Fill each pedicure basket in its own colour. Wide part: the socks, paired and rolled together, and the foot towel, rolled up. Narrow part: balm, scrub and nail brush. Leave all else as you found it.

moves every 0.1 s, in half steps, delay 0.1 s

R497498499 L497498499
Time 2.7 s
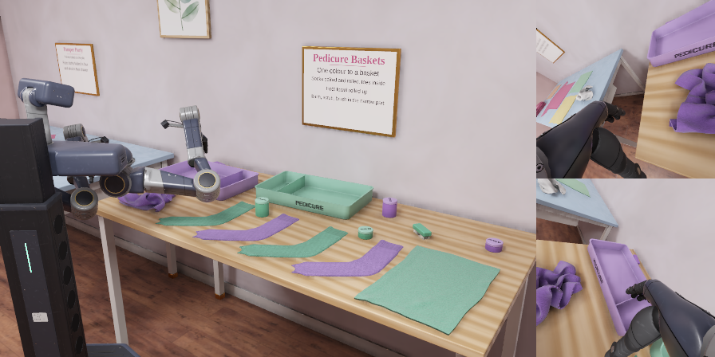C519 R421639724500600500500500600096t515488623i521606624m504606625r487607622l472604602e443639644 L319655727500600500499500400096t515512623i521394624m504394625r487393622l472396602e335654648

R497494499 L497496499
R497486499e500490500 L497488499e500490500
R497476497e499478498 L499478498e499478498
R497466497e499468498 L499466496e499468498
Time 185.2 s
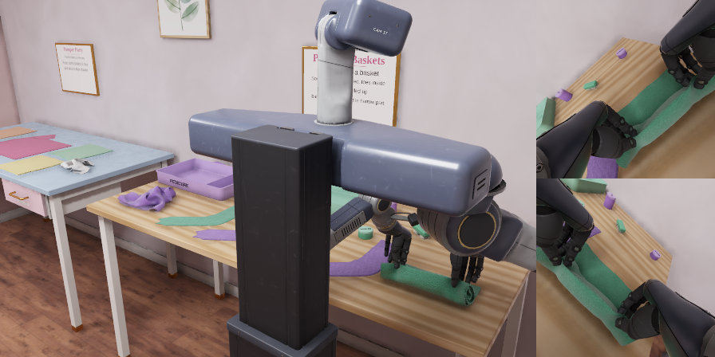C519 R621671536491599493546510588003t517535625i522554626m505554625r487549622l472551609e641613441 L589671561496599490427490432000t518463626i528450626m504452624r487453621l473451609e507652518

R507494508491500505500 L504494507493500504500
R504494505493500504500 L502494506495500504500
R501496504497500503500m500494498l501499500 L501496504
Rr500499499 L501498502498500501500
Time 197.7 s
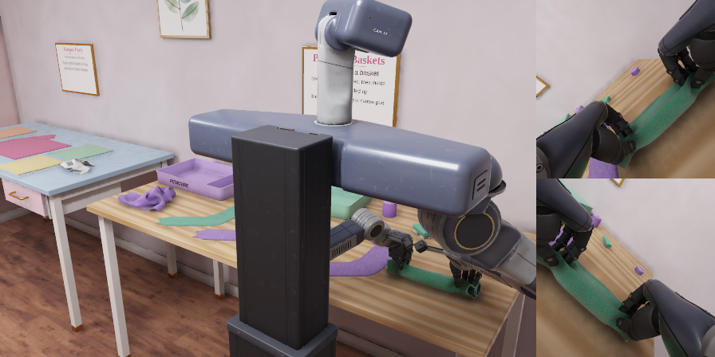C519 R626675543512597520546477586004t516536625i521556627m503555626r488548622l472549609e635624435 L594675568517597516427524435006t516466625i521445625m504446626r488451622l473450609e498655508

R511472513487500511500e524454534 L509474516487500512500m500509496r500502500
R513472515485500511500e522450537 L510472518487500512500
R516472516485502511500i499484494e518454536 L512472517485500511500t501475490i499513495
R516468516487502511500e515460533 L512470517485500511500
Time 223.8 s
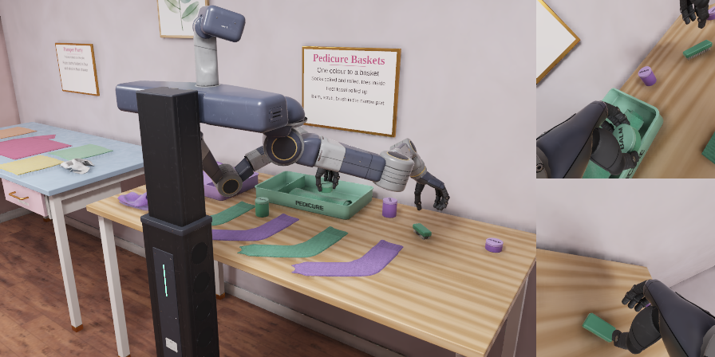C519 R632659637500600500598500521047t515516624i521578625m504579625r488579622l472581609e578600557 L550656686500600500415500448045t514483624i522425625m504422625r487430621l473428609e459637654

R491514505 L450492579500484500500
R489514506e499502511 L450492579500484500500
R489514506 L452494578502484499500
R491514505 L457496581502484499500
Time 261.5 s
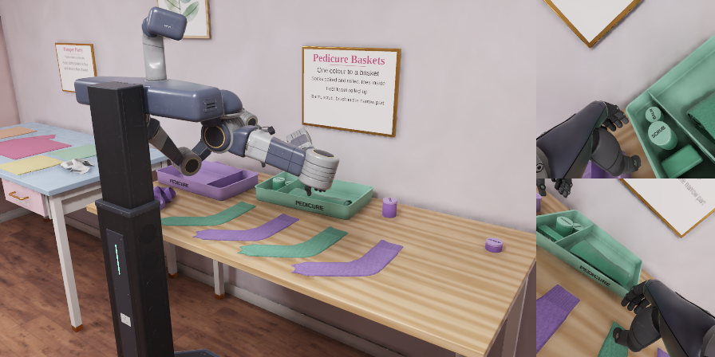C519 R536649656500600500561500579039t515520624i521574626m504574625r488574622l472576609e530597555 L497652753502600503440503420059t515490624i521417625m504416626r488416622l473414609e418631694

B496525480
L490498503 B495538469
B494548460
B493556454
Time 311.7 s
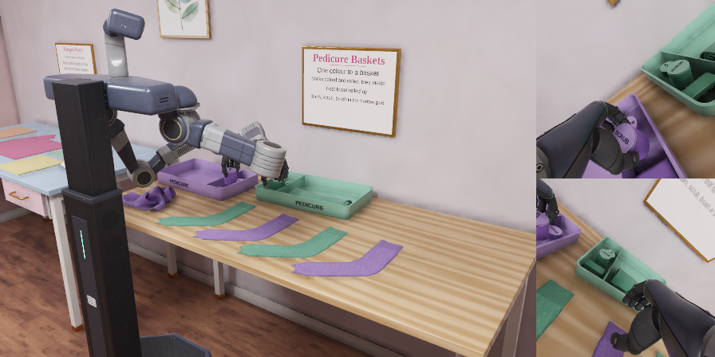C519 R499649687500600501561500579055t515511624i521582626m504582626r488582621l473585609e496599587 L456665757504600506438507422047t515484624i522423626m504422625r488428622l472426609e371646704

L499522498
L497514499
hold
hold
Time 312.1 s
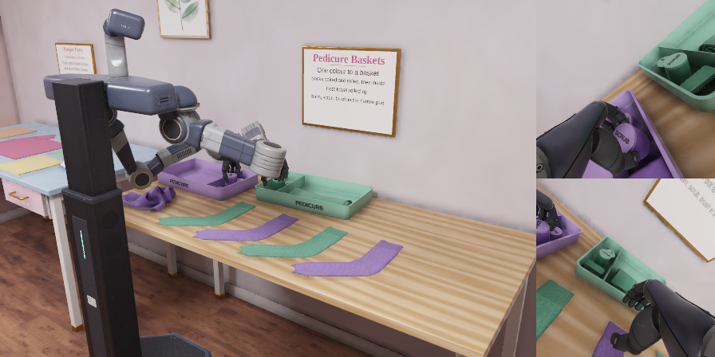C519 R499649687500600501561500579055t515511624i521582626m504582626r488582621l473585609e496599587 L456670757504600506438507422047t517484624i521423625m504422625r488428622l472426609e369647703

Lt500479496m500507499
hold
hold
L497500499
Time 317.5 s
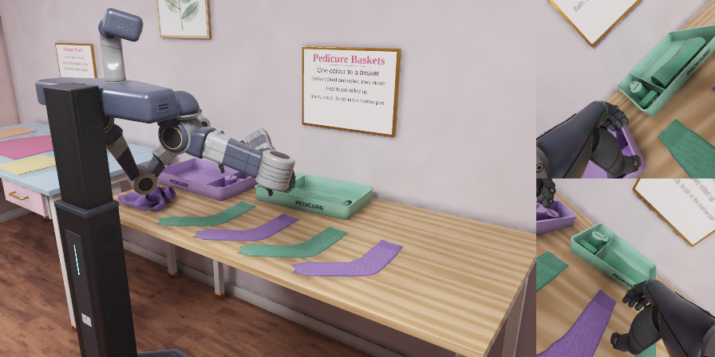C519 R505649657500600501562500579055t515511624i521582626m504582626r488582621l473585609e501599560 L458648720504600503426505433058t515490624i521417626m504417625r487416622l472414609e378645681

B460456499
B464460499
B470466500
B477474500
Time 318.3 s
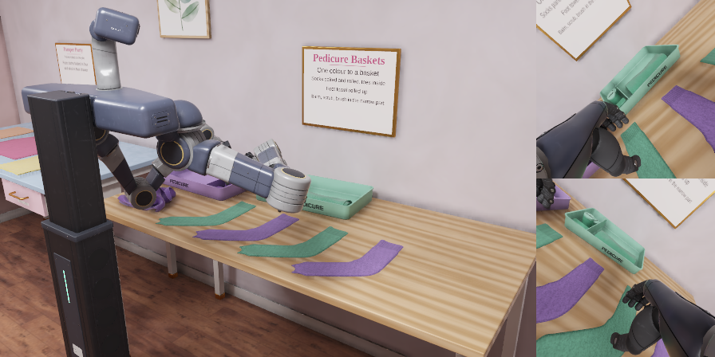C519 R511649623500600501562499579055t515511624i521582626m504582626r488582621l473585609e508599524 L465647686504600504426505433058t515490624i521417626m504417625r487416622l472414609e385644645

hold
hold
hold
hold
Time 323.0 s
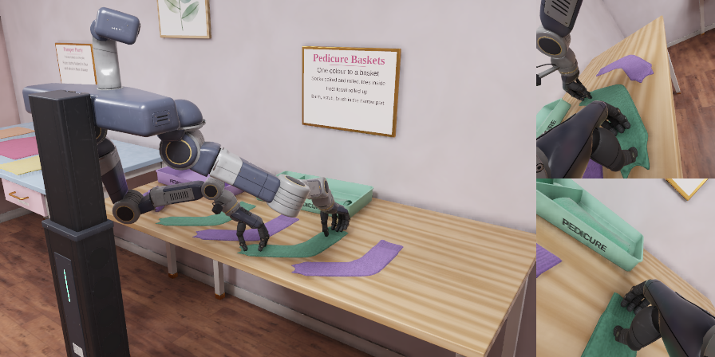C519 R551683643501600507564494577034t515522624i521572626m504572625r488572621l472574609e509612547 L483683613505600496400506508034t515477624i521429626m504429626r487428622l472426609e379651630

R497508499 L497508499
Lt501501500
L498508501
hold
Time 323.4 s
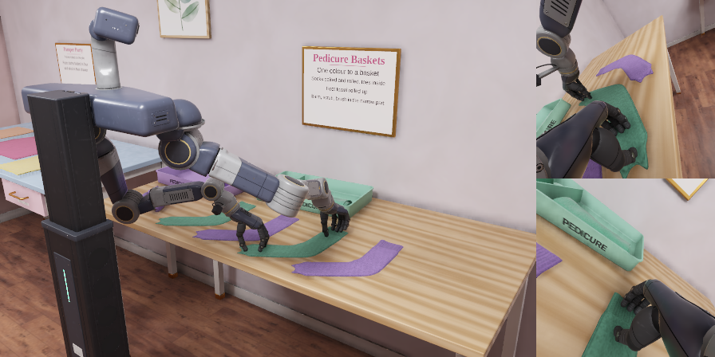C519 R551683643501600507564494577034t515522624i521572626m504572625r488572621l472574609e509613548 L483683613506600496400506508034t514477624i521429626m504429626r487428622l472426609e379651630

hold
Rt500501501
hold
Lt501501501
R497508497t500506500i500495500m500495500r500496500l500495500 L499508498t501496501i500505500m500505500r500505500l501505500
R494508495 L502508499
R494508494t500506500i500494500m500495500r500496500 L504508499t500495500i500506500m500506500r500505500l500505500
R494508494t501506500i500494500m500494500r500496500l500495500 L504508499t500493500i500506500m500506500r500505500l500505500
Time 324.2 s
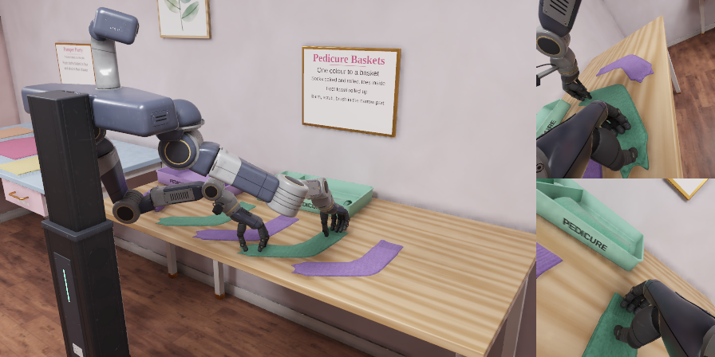C519 R550683643501600507564494577028t514525625i521568626m504568626r488569621l472570609e509613547 L483683613505600496400506508030t515477625i521432626m504432626r487431622l473429609e380651630

R496510493t501506500i500494500m500495500r500496500l500495500 L504508499t500493500i500506500m500506500r500505500l500505500
R494510494t500505500i500494500m500494500r500496500l500494500 L506508498i500506500m500506500r500505500l500505500
R494510494t500506500i500494500m500494500r500496500l500494500 L506508500t501493500i500506500m500506500r500505500l500505500
R494510494t500506500i500494500m500494500r500496500l500494500 L506508500t501492499i500506500m500506500r500505500l500505500
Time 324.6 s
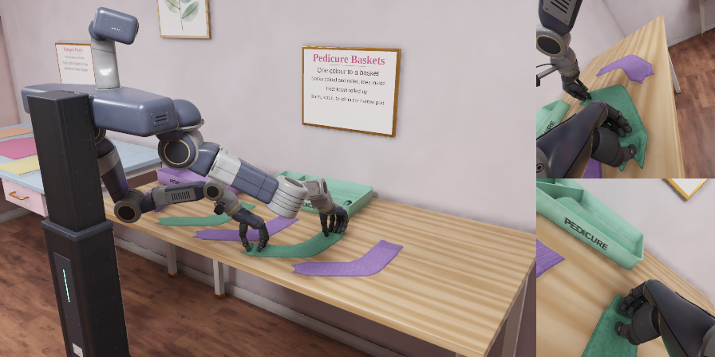C519 R549683642501600507564494577016t515530625i521561626m504562626r488565621l472565609e508613546 L484683613505600496400506508018t514472625i521439626m504439626r487437622l472435609e381650630

R494510494t500506500i500494500m500494500r500496500l500494500 L504508501t500492499i500506499m500506499r500505500l500505500
R494510494t500506500i500494500m500494500r500496500l500494500 L504506499t500493499i500506499m500506499r500506500l500506500
R494510494t500506500i500494500m500494500r500496500l501494500 L504506499t500495500i500506500m500505500r500506500l500506500
R494510494t500506500i499493499m500494500r500496500l501494500 L506506500501500497500t500496500m500505500r500506500l500506500
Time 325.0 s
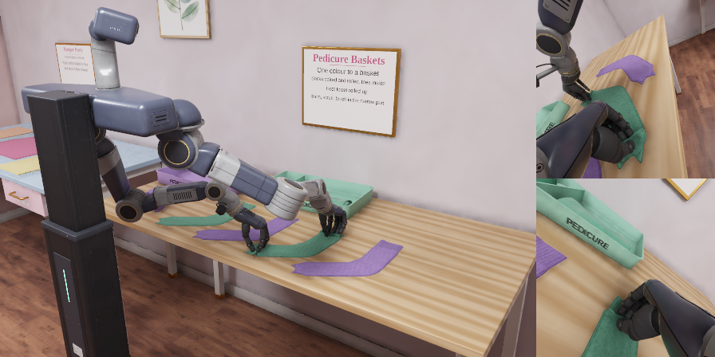C519 R548683641501600507564494577004t515536625i522555626m504555626r488560621l472557610e508614544 L486683613505600496400506508003t515464624i521446625m504446625r487443622l472441609e382650631

R494510494t500508499i499493498m500493499r500496500l500494500 Lt501495500i500505499m500505500r500506500l500506500
R496512495498500501500t500506499i499495499m500497499r500493500 L500508500500500500500t501497499i500503499m500501500r500506500l500506500
R496512495t501514495i499490497m501495497r500491500 Lt501487496i499508497m500503498
Rt502523491i499485494m501493496 Lt502479492i498512495m500505497
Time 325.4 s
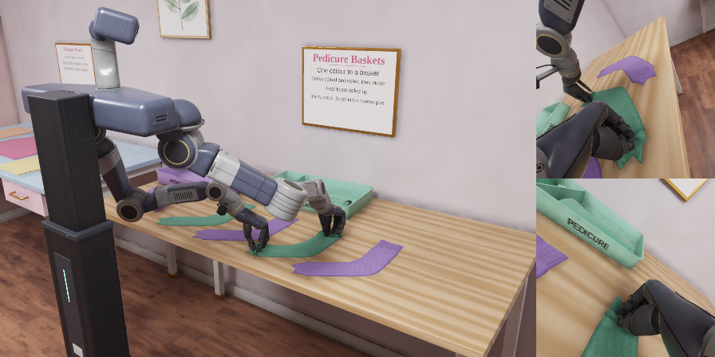C519 R548683640502600508564493577000t515538626i521553626m503552627r488554622l472550610e508614544 L487683613506600496401507508000t515464625i522449626m504450626r487451622l472449610e383650631

Rt503528488i498483493m501491495 Lt503473489i498515493m500507496
Li498515494
hold
hold
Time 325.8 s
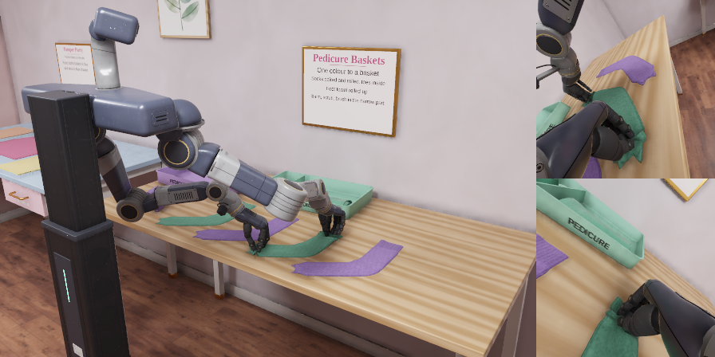C519 R548683640502600507564493577000t513539625i519553626m504552626r488547621l472549610e508614544 L487683613506600496401507508000t514463625i522449626m503450625r487453622l472451609e383650631

hold
hold
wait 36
R499496496 L498494501
R498480494 L499478503
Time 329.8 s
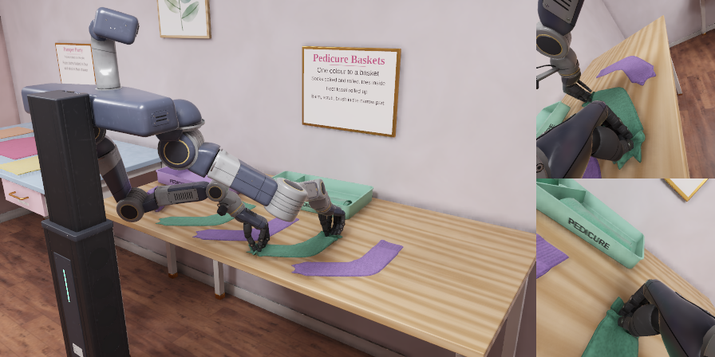C519 R548683640501600507564494577000t513539625i518553626m504552626r488547621l472549610e508614544 L487683612506600496401507508000t513463625i517449626m503450625r487453622l472451609e383650631

R499454496 L498454501
R497434499 L496438499
R496428499e514464491 L496432499
R496430499e515462493 L498432501
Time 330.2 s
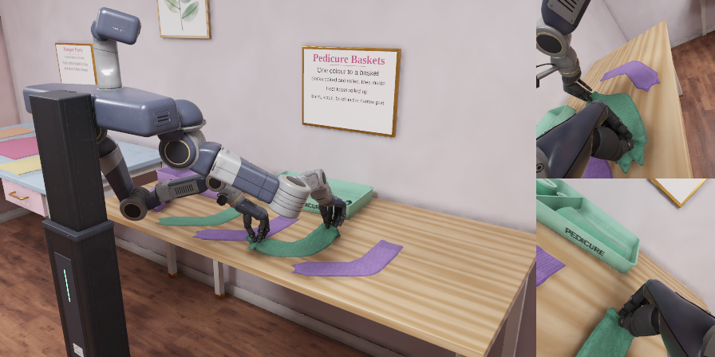C519 R548673640501600507564494577000t513539625i518553626m504552626r488547621l472549610e509611541 L487673613506600496401506508000t513463625i517449626m503450625r487453622l472451609e385649631

R497432499e513464496 L498432501
R494434502e511466496 L496434501
R482438510 L485438507
R469446516500498500500 L473444513501500502500
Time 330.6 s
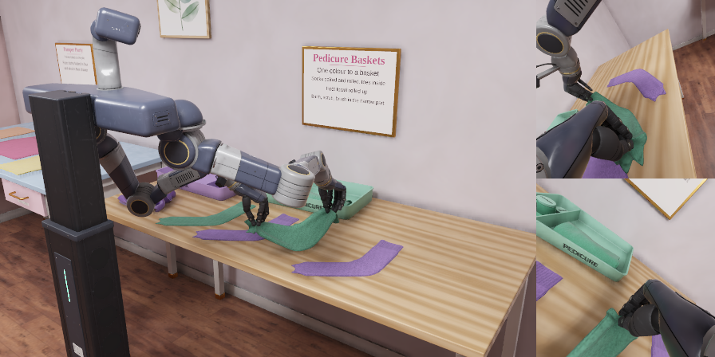C519 R548658640501600507564494577000t513539625i518553626m504552626r488547621l472549610e512603539 L487659613506600496401507508000t513463625i517449626m503450625r487453622l472451609e390646633

R453462525 L459460522
R443480531 L446478530
R439492534e505498528 L441490531
R439498534500498500500e505496530 L441496531500498500500
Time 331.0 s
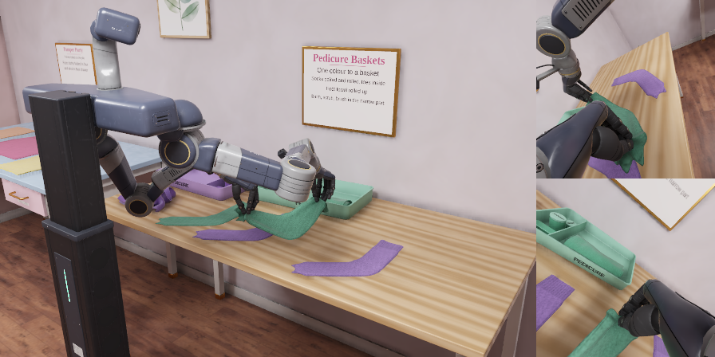C519 R537651646501600507563494577000t513539625i518553626m504552626r488547621l472549610e513600542 L477651618506600496400506508000t513463625i517449626m503450625r487453622l472451609e388647635

R441498533 L441498531
R439498532 L441500531
R439498534500498500500 L441498531
R439498534 L441498531
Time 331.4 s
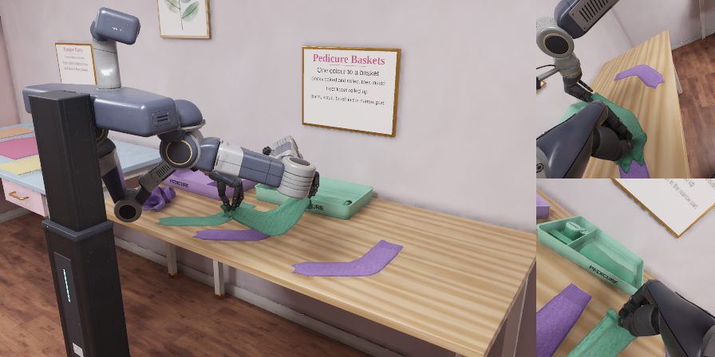C519 R525651653501600507563494578000t513539625i518553626m504552626r488547621l472549610e514600549 L465651625506600496400506507000t513463625i517449626m503450625r487453622l472451609e378651633

R439498534e501500542 L439498532501498502500
R439498534 L438500530
R439496534500498500500 L440498530
R439498532 L441498531
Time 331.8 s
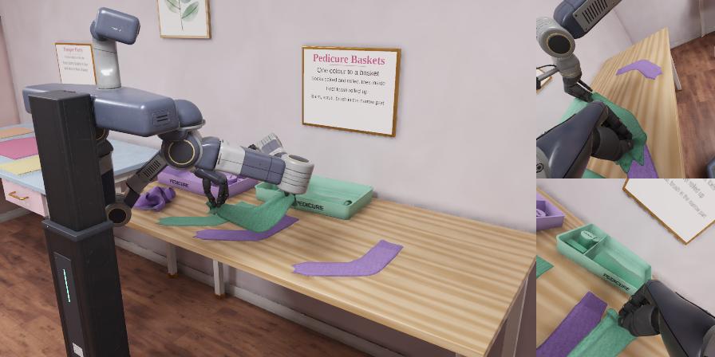C519 R512651660501600507562494578000t513539625i518553626m504552626r488547621l472549610e514601557 L452651632506600496400506506000t513463625i517449626m503450625r487453622l472451609e369653629

R439498532e493500551 L441498531500498500500
R439498534e494494552 L441500531
R441498533500498500500e490498554 L441498531
R441498533 L441498531
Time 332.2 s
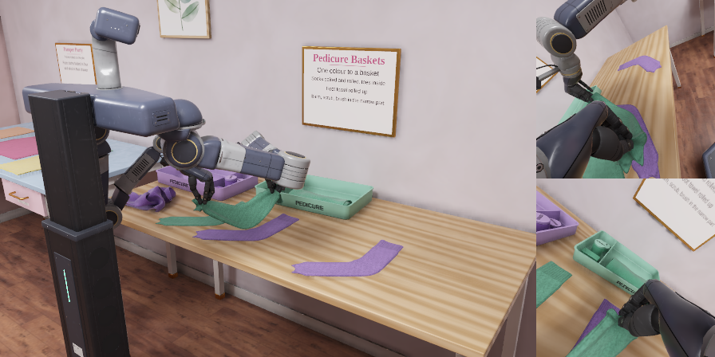C519 R499651668501600507561494579000t513539625i518553626m504552626r488547621l472549610e512601568 L439650639506600496400506505000t513463625i517449626m503450625r487453622l472451609e361654623

R441498533 L441498531501498502500
R441498531500498500500 L443500531
R446498528 L450500527
R455498523e484496541 L456500520
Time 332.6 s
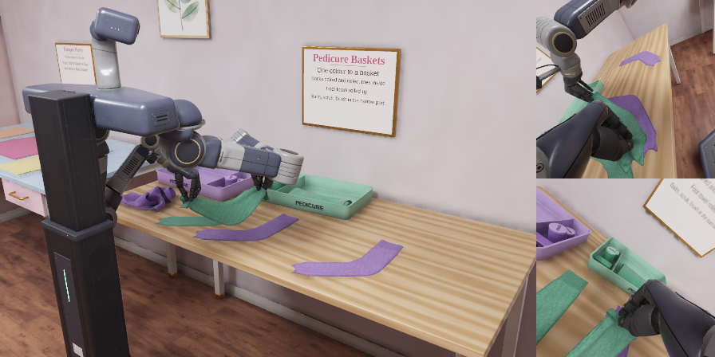C519 R487651675501600507560494580000t513539625i518553626m504552626r488547621l472549610e509603579 L427650646506600497400506504000t513463625i517449626m503450625r487453622l472451609e357655618

R468498517e489492531 L468498517
R476498512 L476498512
hold
R496498501 L496500499
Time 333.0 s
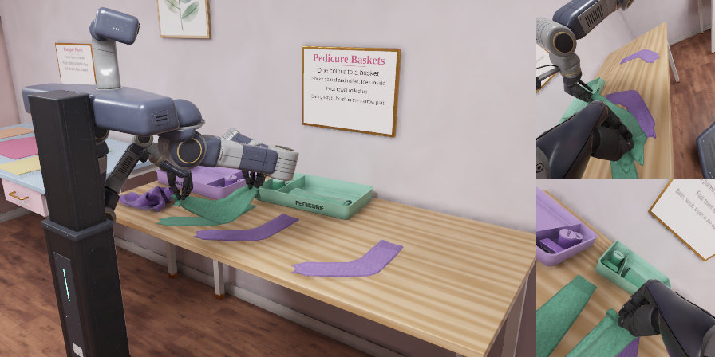C519 R480650679501600506560494580000t513539625i518553626m504552626r488547621l472549610e506602586 L421650649506600497400506504000t513463625i517449626m503450625r487453622l472451609e356655616

hold
hold
hold
hold
hold
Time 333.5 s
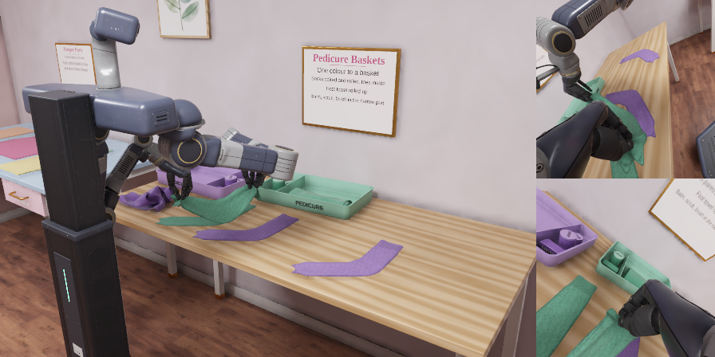C519 R480650679501600507560494580000t513539625i518553626m504552626r488547621l472549610e506602586 L420650649505600497400506504000t513463625i517449626m503450625r487453622l472451609e356655616

L500500500
hold
L499500498
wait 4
R497500499
R495502504 L495502504
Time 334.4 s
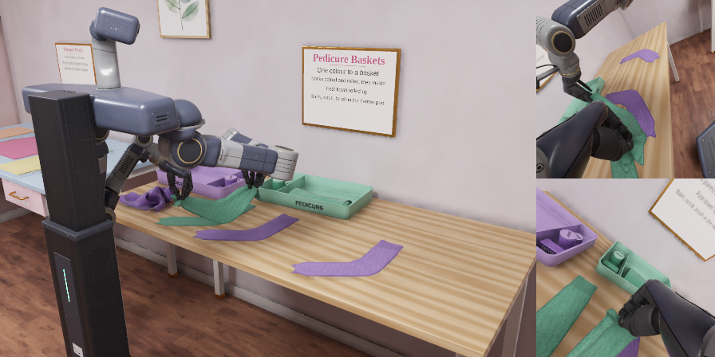C519 R480650679501600507560494580000t513539625i518553626m504552626r488547621l472549610e506602586 L421650649505600497400506504000t513463625i517449626m503450625r487453622l472451609e356655616

R493506511 L493508511
R489510518 L489512518499498498500
R485514526 L485516524
R484516528 L483516526
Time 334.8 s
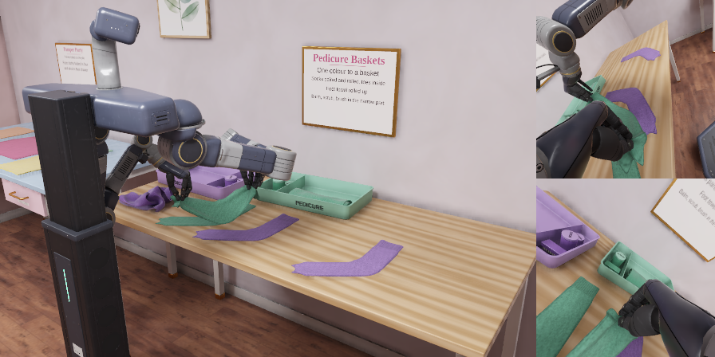C519 R479652681501600506560495580000t513539625i518553626m504552626r488547621l472549610e504603589 L419652652506600496400506504000t513463625i517449626m503450625r487453622l472451609e356655615

R483516526 L483516526
R485516526 L485516526
R487516525 L485518526
R485516526 L485518524
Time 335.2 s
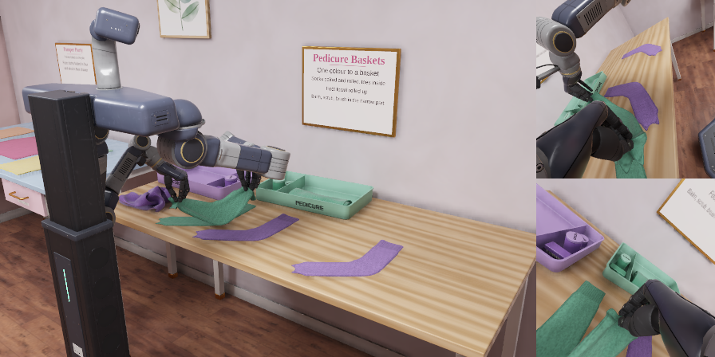C519 R475656688501600506560495580000t513539625i518553626m504552626r488547621l472549610e500604594 L416656658506600496400507504000t513463625i517449626m503450625r487453622l472451609e356655614

R485516526e481500525 L485518524
R486518523e481500525 L486520523
R488522523e481504521 L486524521
R489526518 L489526518
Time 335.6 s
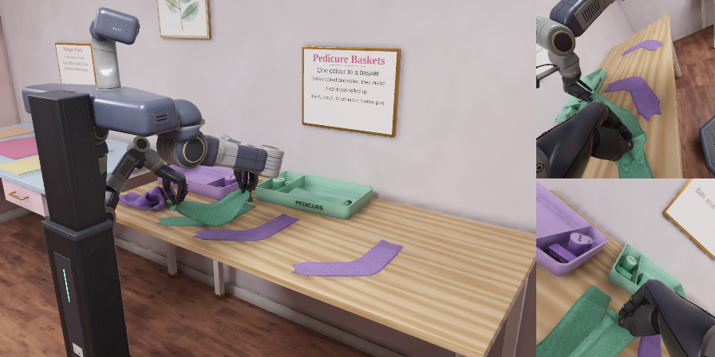C519 R472660694501600506560495580000t513539625i518553626m504552626r488547621l472549610e496605600 L413661664506600496400507503000t513463625i517449626m503450625r487453622l472451609e357655614

R490526516 L490526516
R490528516 L490528516
R490528516 L490528516
R490528516 L490528516
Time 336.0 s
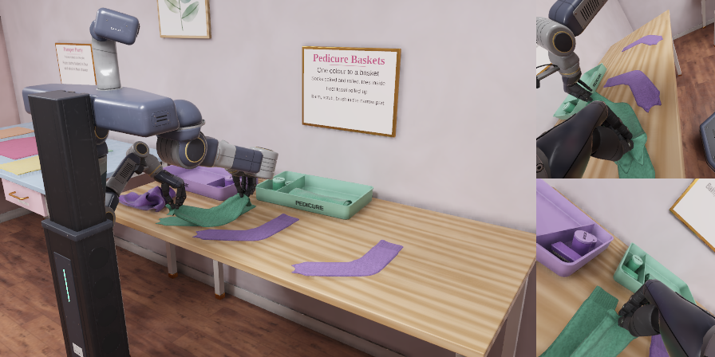C519 R470667698501600506560495580000t513539625i518553626m504552626r488547621l472549610e491607603 L411667668506600496400507504000t513463625i517449626m503450625r487453622l472451609e357655613

R490528516 L490528516
R490528514 L490530516
R490528516 L490528516
R492528515 L492528515
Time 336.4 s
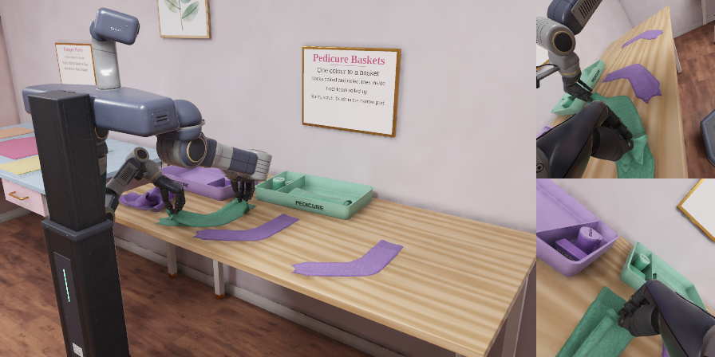C519 R468673702501600506560495580000t513539625i518553626m504552626r488547621l472549610e487609606 L409673672506600496400507504000t513463625i517449626m503450625r487453622l472451609e357655613

R490528514e476502516 L492528515
R492524513 L492524513
R495518510 L493520511
R496514508 L494514508
